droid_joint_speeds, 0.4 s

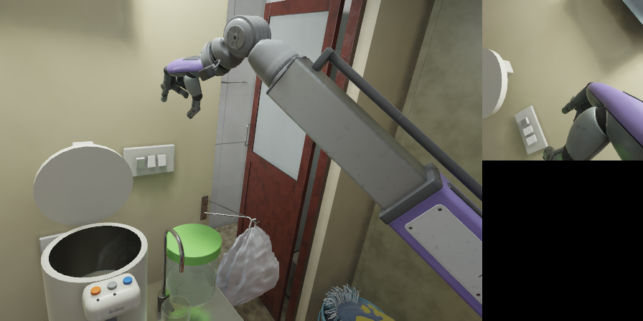R joints -27 123 242 -9 -66 -10, 756 328 527, 41 -8 -91, 80 51 32, 35, tips 15 10 122, 15 85 123, 6 36 87, -8 31 78, -18 32 70. Torso joints 646. Camera 127 605 649, 75 -57 -33, -56 -82 11

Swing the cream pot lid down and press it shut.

[-0.09, -0.08, 0.040, 0.22, 0.06, -0.70, 0.62, 0.000, 0.000, 0.000, 0.000, 0.000, 0.000, 0.000, 0.000, 0.000, 0.000, 0.000, 0.000, 0.000, 0.000, 0.000, 0.000]
